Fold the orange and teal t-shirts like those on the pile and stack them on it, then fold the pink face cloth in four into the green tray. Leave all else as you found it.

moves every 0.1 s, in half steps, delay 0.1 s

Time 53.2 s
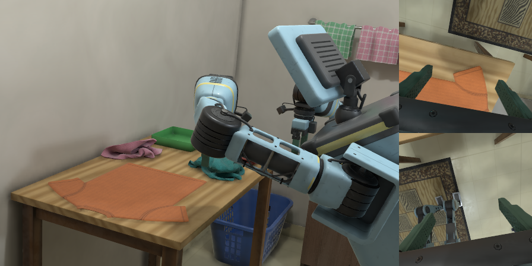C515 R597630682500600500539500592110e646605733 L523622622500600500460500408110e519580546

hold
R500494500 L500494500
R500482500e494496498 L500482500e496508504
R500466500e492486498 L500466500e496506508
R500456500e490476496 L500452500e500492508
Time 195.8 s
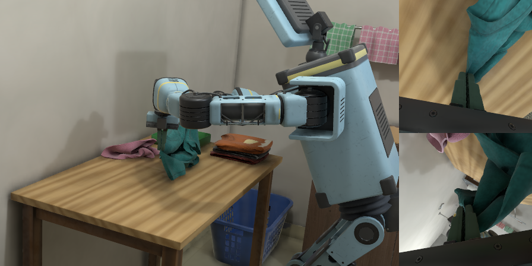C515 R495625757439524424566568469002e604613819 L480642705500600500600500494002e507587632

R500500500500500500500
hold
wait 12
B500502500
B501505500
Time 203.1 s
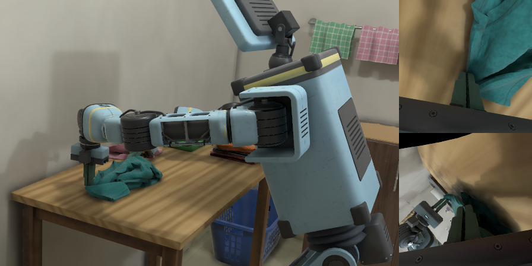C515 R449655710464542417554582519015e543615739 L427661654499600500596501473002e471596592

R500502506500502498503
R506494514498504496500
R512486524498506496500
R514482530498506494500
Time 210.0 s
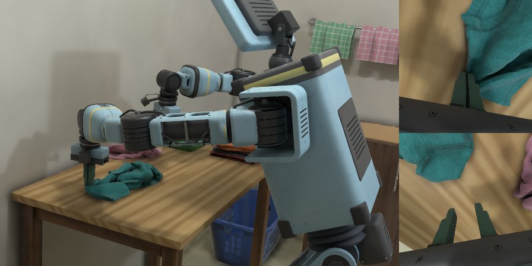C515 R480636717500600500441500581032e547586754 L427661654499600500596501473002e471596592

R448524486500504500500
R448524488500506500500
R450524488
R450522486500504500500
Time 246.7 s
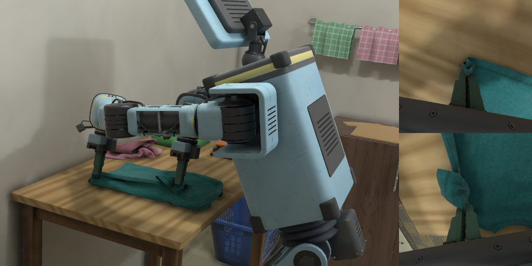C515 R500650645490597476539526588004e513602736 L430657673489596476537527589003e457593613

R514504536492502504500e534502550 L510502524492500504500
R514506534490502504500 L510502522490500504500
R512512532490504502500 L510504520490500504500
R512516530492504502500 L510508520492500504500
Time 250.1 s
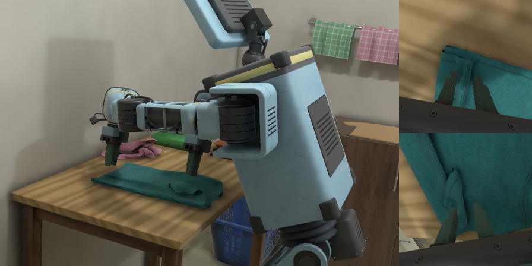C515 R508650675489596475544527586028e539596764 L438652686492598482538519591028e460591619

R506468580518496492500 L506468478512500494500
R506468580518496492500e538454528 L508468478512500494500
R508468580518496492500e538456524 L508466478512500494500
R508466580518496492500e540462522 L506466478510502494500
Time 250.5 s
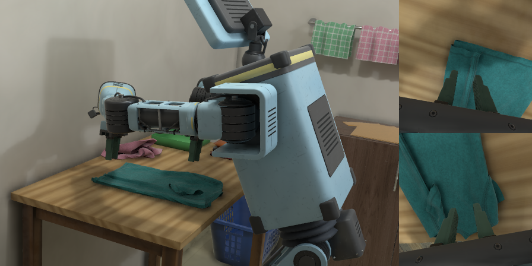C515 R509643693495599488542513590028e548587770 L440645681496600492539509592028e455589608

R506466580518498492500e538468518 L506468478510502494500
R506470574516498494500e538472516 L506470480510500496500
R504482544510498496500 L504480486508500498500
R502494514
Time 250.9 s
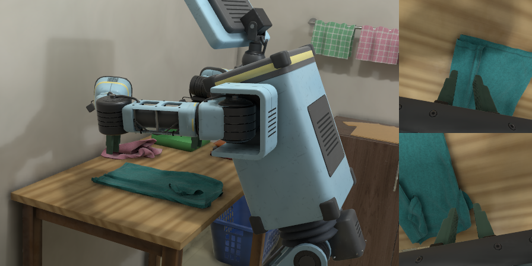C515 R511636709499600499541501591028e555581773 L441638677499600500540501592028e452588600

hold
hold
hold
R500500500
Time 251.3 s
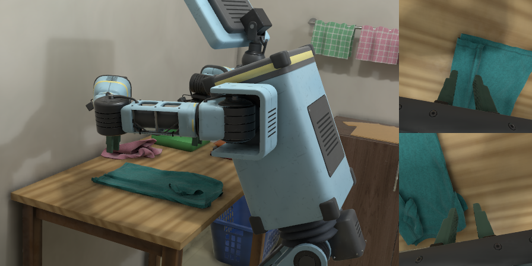C515 R511635709500600500540500592028e555581773 L442638677499600500540500592028e452588600

B500498500
B501492500
B503483500
B505476500
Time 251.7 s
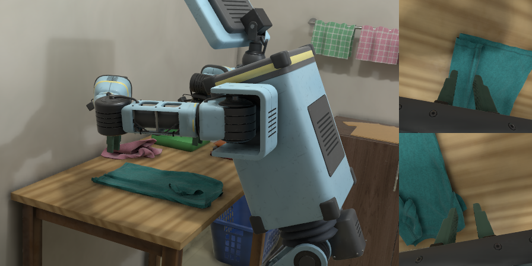C515 R511635712500600500540500592028e556581776 L442638679499600501540500592028e453588603

B506471499
B506471499
B505473500
B504479500
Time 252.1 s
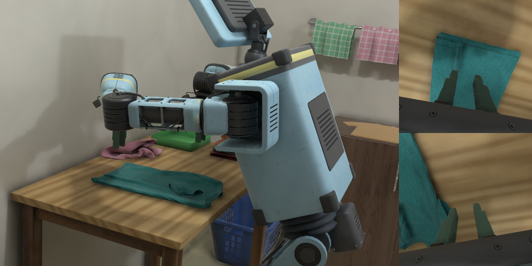C515 R514636725500600500540500591028e559581789 L445638693499600500540500592028e455588615

B503486500
hold
hold
hold
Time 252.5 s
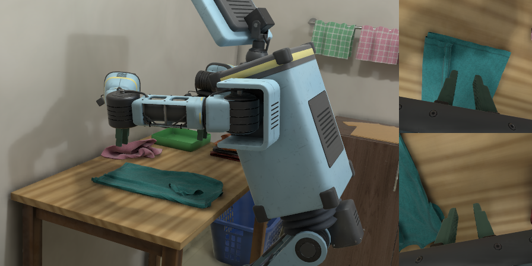C515 R515636729500600500540500591028e560581792 L446638696499600500540500592028e456588619

hold
hold
R500500502
hold
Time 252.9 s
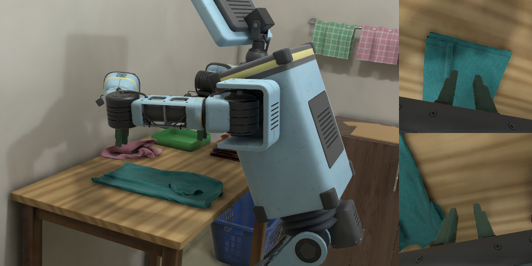C515 R515636728500600500540500591028e560581792 L446638696499600500540500592028e456588619

hold
hold
R496500502 L504500498500502500505
R472502504 L530500490500514500500
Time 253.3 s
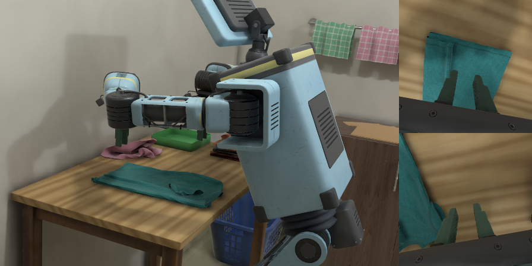C515 R515635729500600500540500591028e560581792 L446638696499600500541500591029e456588619

R446504506 L556500482500526500508
R434504508 L570500478500532500500
R434504510 L570500478500532500505
R434504510 L572500478498534500500
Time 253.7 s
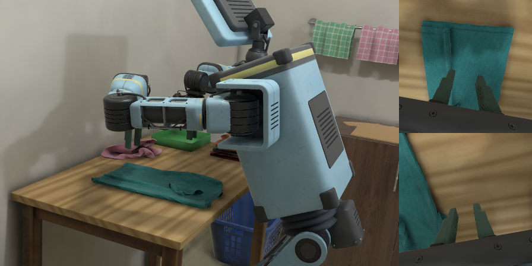C515 R502636730500600500540500591028e552582789 L460638691499600501560500580042e455589614

R434504510 L570502478498534498505
R434504510e464496482 L570502478500532498500
R434504510 L570500478500532498504
R434502510 L570498480500532500500
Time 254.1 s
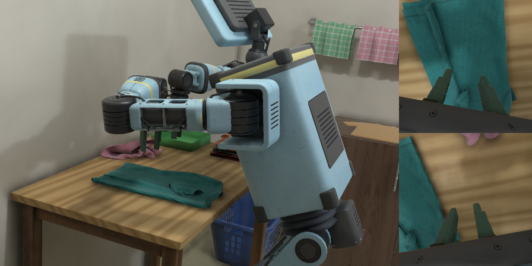C515 R487637732500600499540500591028e544582785 L475638686500600500578500563051e454590612

R434502510 L570500480500532500505
R434504510 L572500480498532500500
R436504510 L570500478498532498504
R434504510 L570500478500534498500
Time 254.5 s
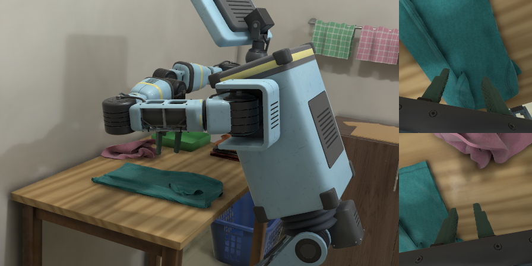C515 R473637734500600499540500591028e536583780 L491638682499600500591500542060e455591613

R438506506 L568502484500534500500
R452518496e466502470 L556514508500534500500
R466532486 L542526534498536500500
R472538480 L538532546498536498500
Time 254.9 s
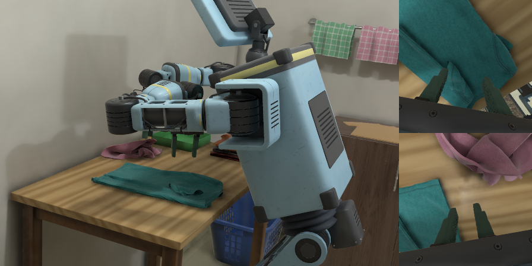C515 R462641733500600499540501591028e529584773 L503641683499600500599501517060e457593621

R474538478 L536534546500536498500
R474536478 L536532546502536500500
R474536478 L536532546500536500500
R474536478502500500500 L536532546500536500500
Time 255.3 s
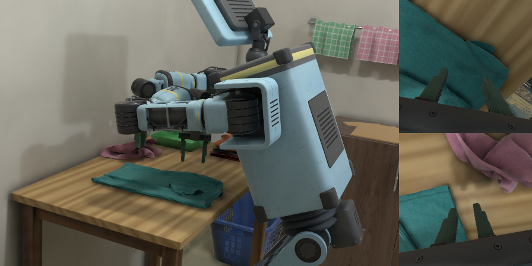C515 R456649728500600499540500591028e524588767 L511648693500600500599500490060e462596633

R474536478 L536532546500538500500
R474536478 L534530546502538500500
R476536480 L534528544502534500500
R484522488 L520518526500520500500
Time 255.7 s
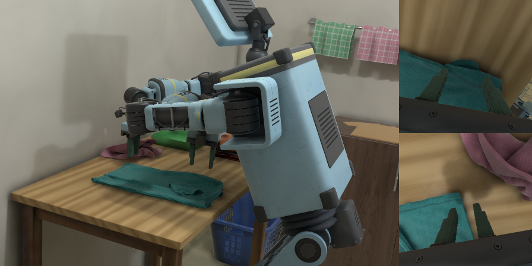C515 R451657724500600500540500591028e519593760 L518655703500600500593500463060e469598643

L506506508
L500500500
hold
R500502500 L500502500500500500491
R498508500 L500514500
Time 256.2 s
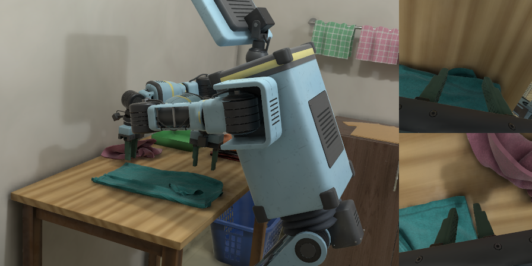C515 R450658723500600500540500591028e518593759 L519656704500600500592500460060e470599644

R498516498 L500526498500500500485
R496520496 L500530498
R496518496 L500528498
R498510498 L500518500
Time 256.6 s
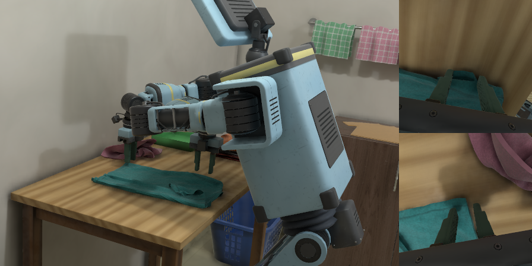C515 R449661723500600500540500591028e518595758 L519661704500600500592500460043e470602644

hold
L500500500
hold
R500502500
R500508500 L500508500
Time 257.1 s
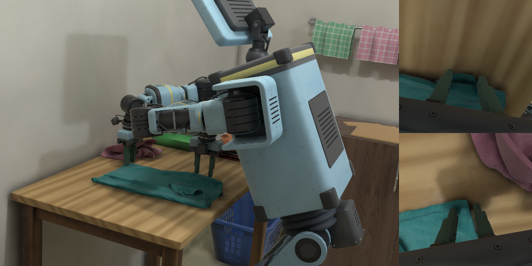C515 R449662722500600500540500591028e518596758 L519662703500600500592500460043e471602644

R500512500 L500518500
R500514500 L500522500
R500514500e498500498 L500518500
R500510500 L500512500
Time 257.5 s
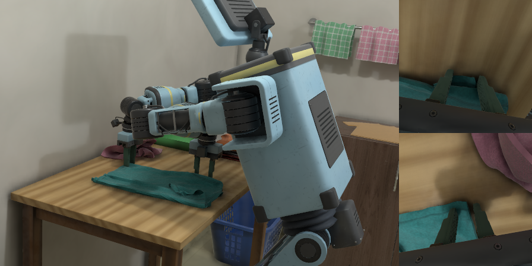C515 R449665722500600500540500591028e517597757 L519666703500600500592500460043e471604644

hold
hold
L500504500
L500506500
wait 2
R500506500500500500497 L500506500500500500490
R500506498500500500493 L500506500500500500490
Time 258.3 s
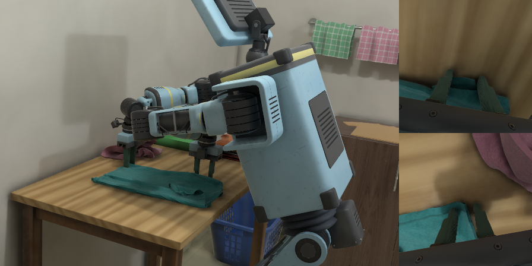C515 R449665722500600500540500591026e517596757 L519667703500600500592500460042e471604644

L500506500500500500490
R500506500500500498497 L498506500500500500490
L498506500500500500490
R500506500502500500494 L498506500502500500493
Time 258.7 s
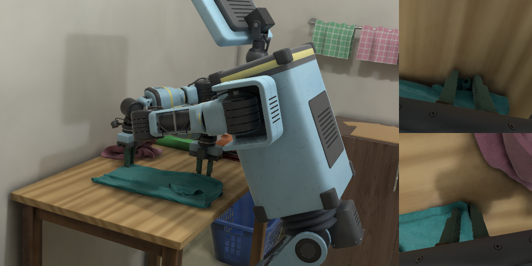C515 R449665722500600499540501592017e517596757 L520667703500600500592500460023e471604644

R500506498
R500506498500500498497 L498506498500500500494
hold
R500506500500500500497 L498506500500500500497
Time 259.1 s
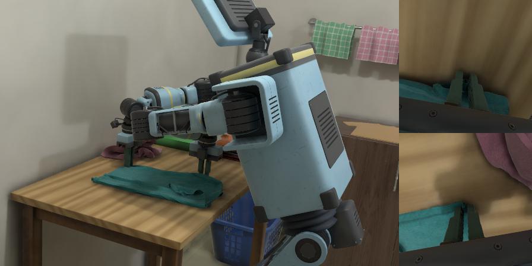C515 R449665721500600500540500592009e517596756 L520666703500600500592500460011e471605644

R500506498
R500506498500500500505 L498506500500500500503
hold
R500506500500500498495 L498506500500500500495
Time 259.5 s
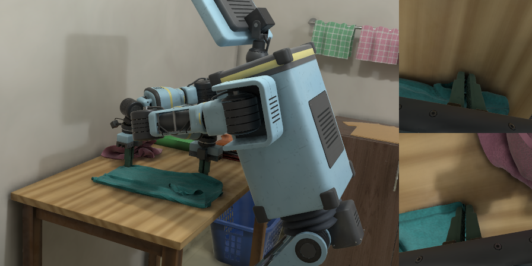C515 R448665721499600500540501592006e517596756 L520666704500600500592501460008e471604644

hold
hold
hold
hold
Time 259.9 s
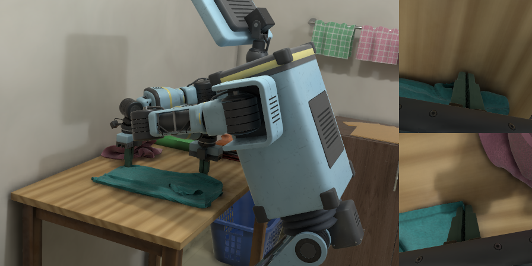C515 R448665721500600500540500592002e517596756 L520666704499600500592501460003e471604644

hold
L502500504
R500506502 L506492510
L506486514
L506484516
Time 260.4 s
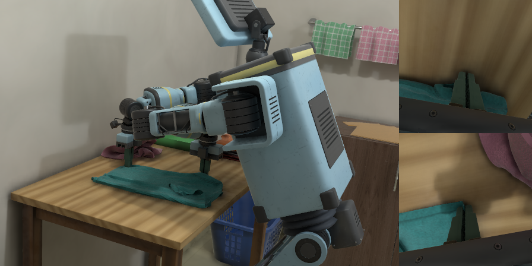C515 R448665721500600500540500592002e517597756 L520665705499600500592501460003e472604645

L510490518
L512494520
L512496522
L512496522
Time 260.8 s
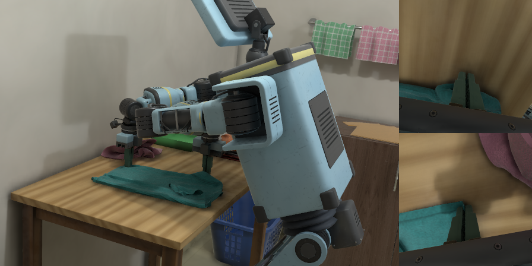C515 R448665721500600500540500592002e517596756 L523663709499600500592501460003e475603649

L510498522
L510498522
L512498522
L512498520
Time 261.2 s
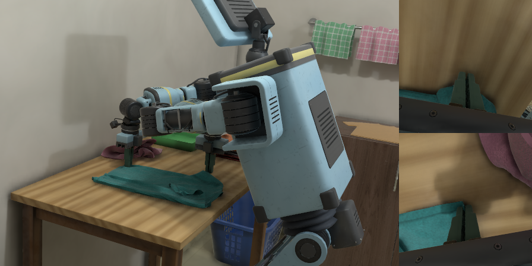C515 R448665721500600500540500592002e517596756 L525663714499600500592501460003e478603653

L508498512
hold
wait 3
L498500502
hold
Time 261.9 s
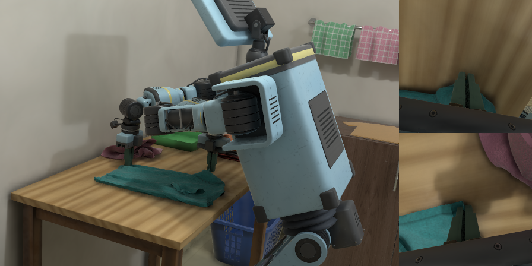C515 R448665721500600500540500592002e517596756 L526662716499600500592501460003e479602654

L498502500
hold
hold
hold
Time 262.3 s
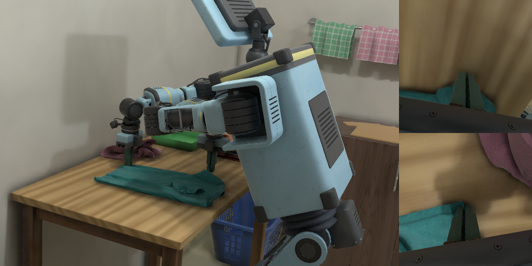C515 R448665721500600500540500592002e517596756 L526662716499600500592501460003e479602654

R498500500502500500500 L500488498504500496500
R498494500506500498500 L500476494508500494500
R496490498506500498500 L496470488510500496500
R496488494506500498500 L496472484510500496500
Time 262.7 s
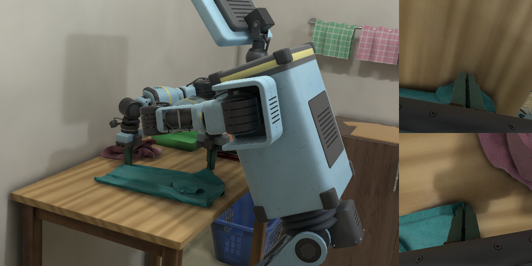C515 R448664721501600502540498592002e516596755 L526658714502600505592500460003e476602651

R494488492506500498500 L494472478510500496500
R492488492506500498500 L490474472510500496500
R492486490504500496500 L486476468510500494500
R492488486504500496500 L486478464510500494500
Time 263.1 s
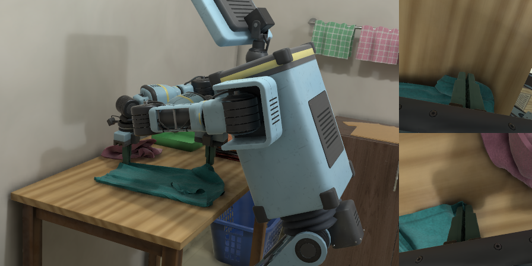C515 R447661719503600506540493591002e513594751 L524653709506599513592500460003e469600643

R492490484506500498500 L484480458510500496500
R492490484506500498500 L482482454510500496500
R490490484504500498500 L480484452510500496500
R490492482506500498500 L478488452510500496500e468496432
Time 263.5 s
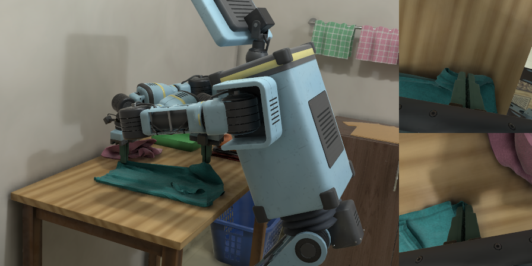C515 R445659715505599510540489591002e511593745 L520648699509597521592500460003e462600631

R490494480506500498500 L478492450510500494500
R490494480506500498500 L478494448510500494500
R492496482506500498500 L478496446510500496500
R492498480504500498500 L476500446510500496500
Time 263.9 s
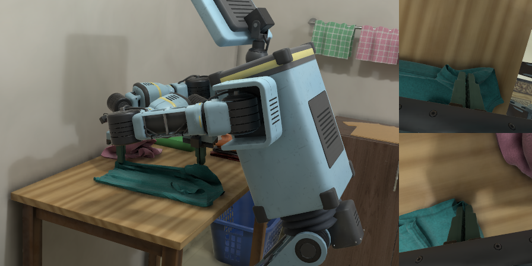C515 R443657711506599514540484590002e508592738 L515647688512595529592500460003e457601614

R492500480504500498500 L476504450510500496500
R492500482506500498500 L476506452510500496500
R492502482506500498500 L478508452510500496500
R492504482506500498500 L478512454510500496500
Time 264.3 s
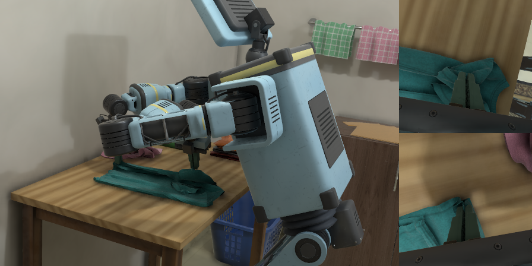C515 R441657707507598518539481590002e506592731 L510648677515592536592500460003e456603594

R494506484506500498500 L480516458510500496500
R496506486506500498500 L482518462510500496500e514500418
R496506488504500496500 L482520468510500496500
R496508488504500496500 L484522472510502494500
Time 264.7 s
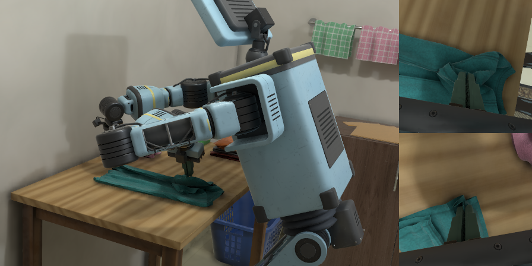C515 R440658704509597521539477589002e505593723 L506651669518588543592500460003e459604576

R498510490506500498500 L486524476510502494500
R498510492506500498500 L488526482510500496500
R500512496506500498500 L492528488510500496500
R502512498506500498500 L494526492510500496500
